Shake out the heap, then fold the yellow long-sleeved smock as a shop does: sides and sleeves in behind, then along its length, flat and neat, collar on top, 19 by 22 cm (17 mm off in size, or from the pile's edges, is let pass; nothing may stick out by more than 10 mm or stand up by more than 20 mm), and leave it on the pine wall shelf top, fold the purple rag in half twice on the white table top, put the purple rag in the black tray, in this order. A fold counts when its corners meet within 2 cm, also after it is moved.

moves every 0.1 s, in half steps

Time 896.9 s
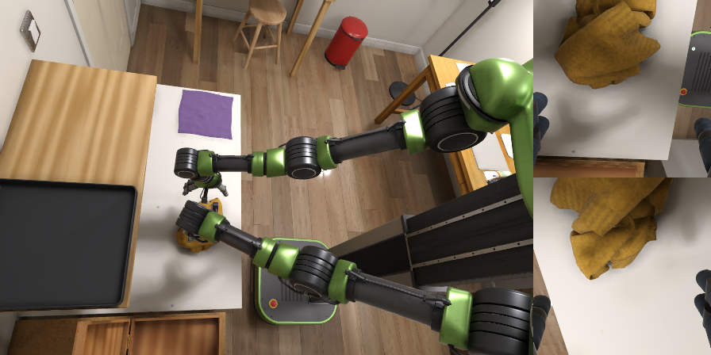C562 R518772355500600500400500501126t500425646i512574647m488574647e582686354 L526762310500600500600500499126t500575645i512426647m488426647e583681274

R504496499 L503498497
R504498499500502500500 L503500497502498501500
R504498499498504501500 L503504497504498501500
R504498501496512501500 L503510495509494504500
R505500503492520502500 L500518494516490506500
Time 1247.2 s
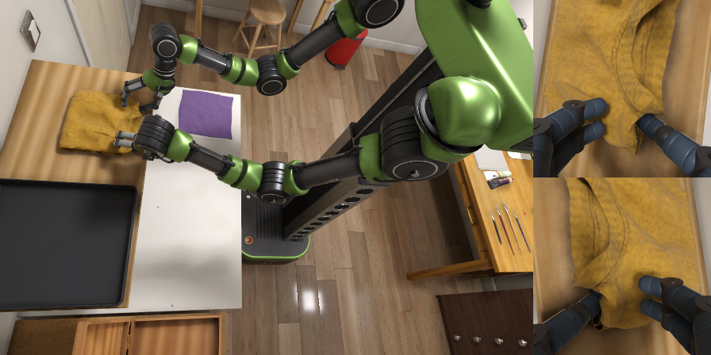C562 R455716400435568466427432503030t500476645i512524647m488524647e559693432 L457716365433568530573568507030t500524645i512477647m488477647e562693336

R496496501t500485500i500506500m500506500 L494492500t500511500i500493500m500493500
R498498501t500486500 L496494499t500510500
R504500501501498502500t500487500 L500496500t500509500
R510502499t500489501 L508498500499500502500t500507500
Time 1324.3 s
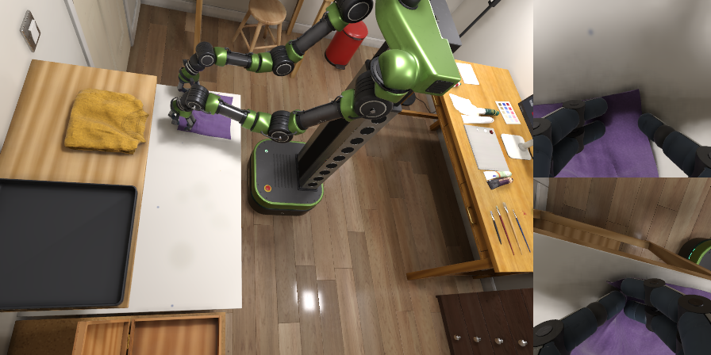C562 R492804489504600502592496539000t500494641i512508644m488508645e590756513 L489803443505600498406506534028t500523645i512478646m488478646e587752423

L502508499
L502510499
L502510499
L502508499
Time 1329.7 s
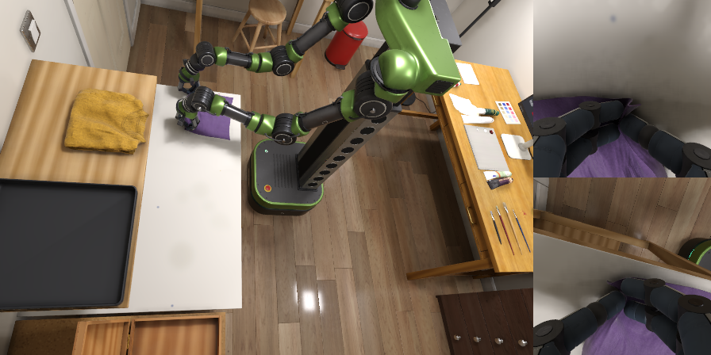C562 R492804489504600502592496539000t500494641i512508644m488508645e590756513 L494805444506600497406506535000t500506641i512493643m488491644e592755423

R506478500499498504500 L508478500502500506500
R508470500500498506500 L510468497502500508500t500482490
R510466499500498508500 L512464497501500510500t500482490i500515493
R514464498501498510500 L514462498501500512500
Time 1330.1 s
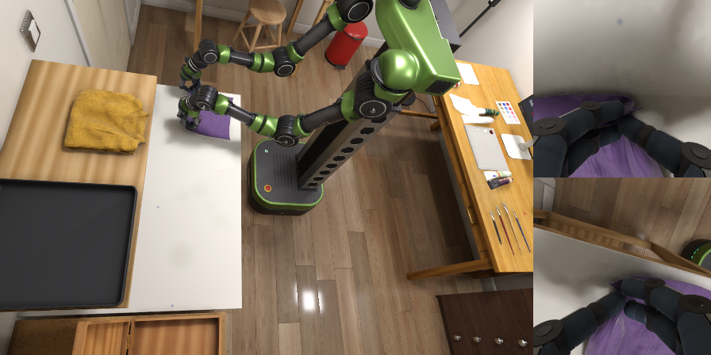C562 R493799489500600501592500540000t500494641i512508644m488508645e592757514 L496800444501600498406502535000t500505640i512493643m488493644e595757422

R520466497499498511500 L518464497500500515500m500516492
R526466497499498513500 L524464497500502515500
R530466496500498515500 L528466496500502515500
R534470497500498515500 L532470495500502515500
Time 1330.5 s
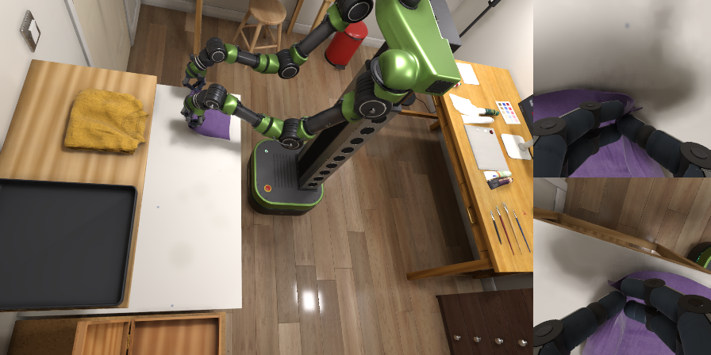C562 R496794488492600501591506541000t500494641i512508644m488508645e598760514 L499794443493600499407494535000t500505640i512493644m488493644e601760421

R536474496500498515500 L534474495498502515500
R538480496500498515500 L534480495498502515500
R540484495500498515500 L536484494498502515500
R542488495500498516500 L538488496500504515500
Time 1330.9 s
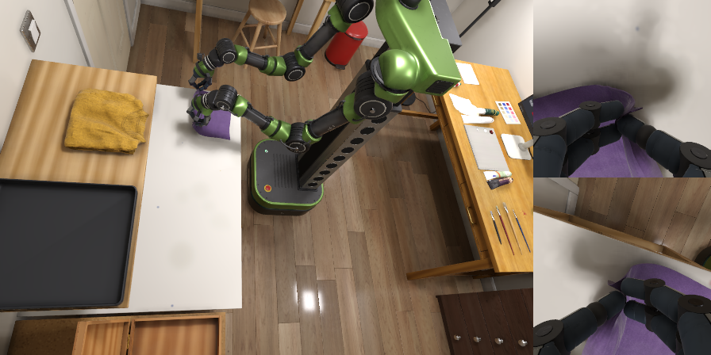C562 R502791488484599501589514542000t500494641i512508644m488508645e606763515 L504791442484599498408486537000t500505640i512493644m488493644e609763420

R542490495500496516500 L540488495500504515500
R545490496500496516500 L540490495500504515500
R545492496500496515500 L540492495498502515500
R545494496500498515500 L540496495498502515500
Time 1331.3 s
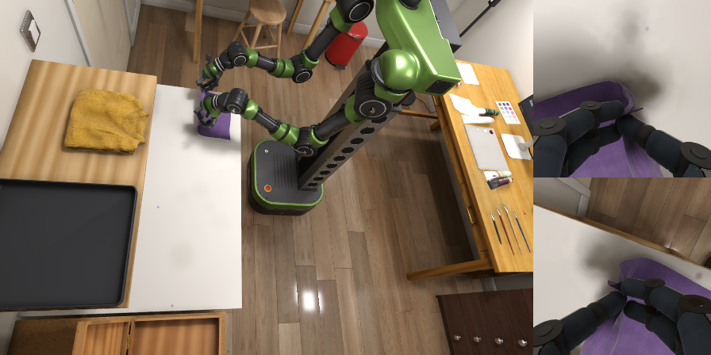C562 R509789487475597501587522544000t500494641i512508644m488508645e616766517 L510790442476597498410478538000t500504640i512493644m488493644e619766418

R545498496500498515500 L540498495498504515500
R543502497500498515500 L540502495498504515500
R543504497501496512500 L540504495499504513500
R543508497501496512500 L538508496499502513500
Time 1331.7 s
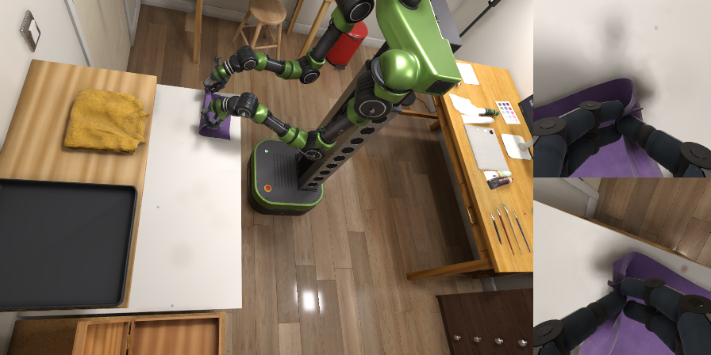C562 R516790486467595500584529546000t500494642i512508644m488508645e626768520 L517790441468595498413471540000t500504640i512493644m488493644e629768416

R542512495501496512500 L538512496499502513500
R541516497501498512500 L536516496497502513500
R541518497501498512500 L536518496497502511500
R539520498501498512500 L537518498497502511500
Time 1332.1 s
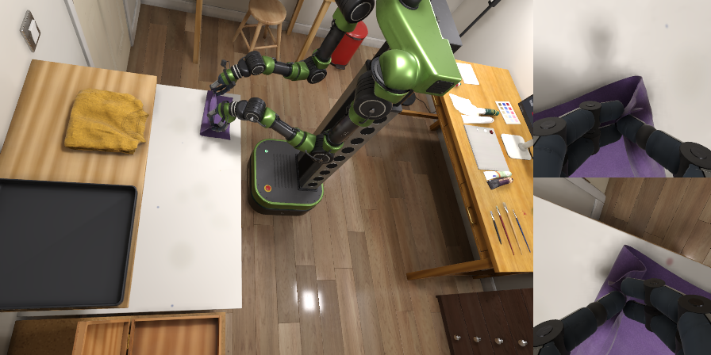C562 R522792486461592501581534547000t500494642i512508644m488508645e635769523 L522793440461592497416466542000t500504640i512493644m488493644e639769414

R539520499501498512500 L535520499499504511500
R537522500501498510500 L535520499499502511500
R537522500499498511500 L533522499499502511500
R535524501501498510500 L533524499499502511500
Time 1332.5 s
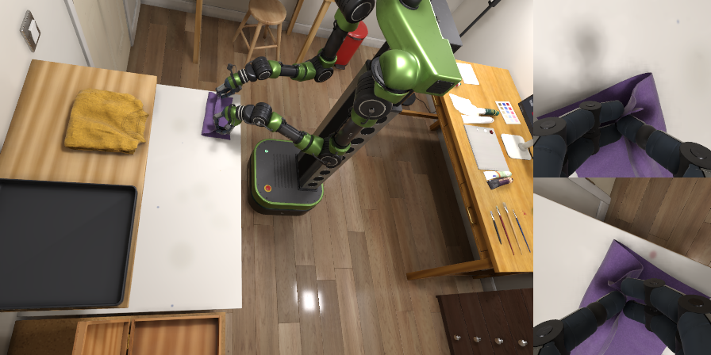C562 R528796486455589500579539548000t500494642i512508644m488508645e644769526 L527796440456590497419461543000t500504640i512493644m488493644e647769411

R535524501501498510500 L531524500499502511500
R531524500500498508500 L529524500500502508500
R527522501500498508500 L525522501500502508500
R519518503500498506500 L519518501
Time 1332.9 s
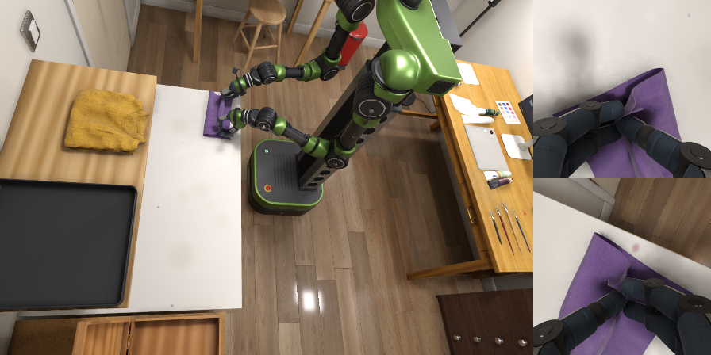C562 R533800486451587500576543549000t500494642i512508644m488507645e651768530 L532800440451587497421457544000t500504640i512493644m488493644e654768409

R515514502 L513514501499500504500
hold
hold
hold
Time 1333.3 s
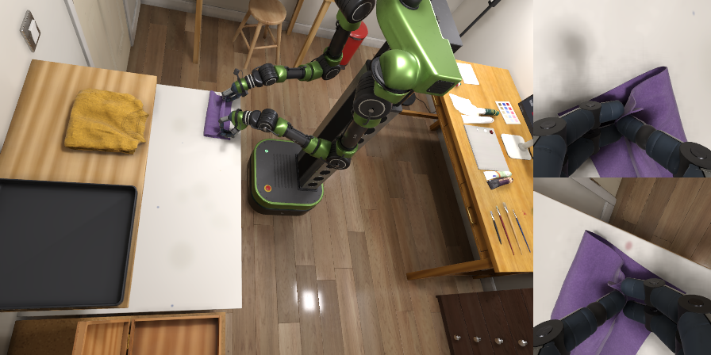C562 R534801486450587500575544549000t500494642i512508644m488507645e653767531 L533802440450587497422456544000t500504640i512493644m488493644e656768408

hold
L506500498
R504500499 L508498498
R506500498502498501500 L512498499500502500500
L514498498498502501500
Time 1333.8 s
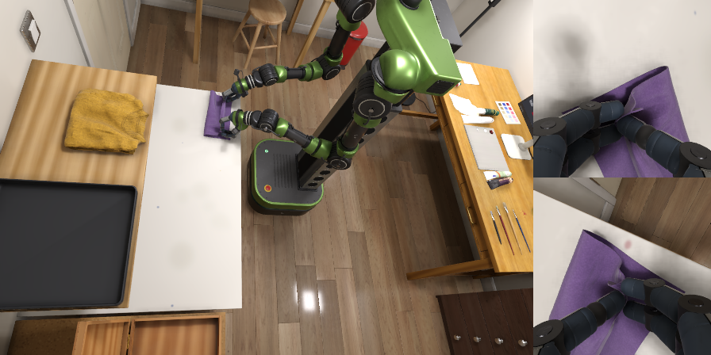C562 R534801486450586500575543550000t500494642i512508644m488507645e653767531 L534802440450587497422456545000t500504640i512493644m488493644e657767408

R506498500502496501500 L516498498
R506498500 L516498498498502501500
R506498500502496499500 L512498499
L510498497
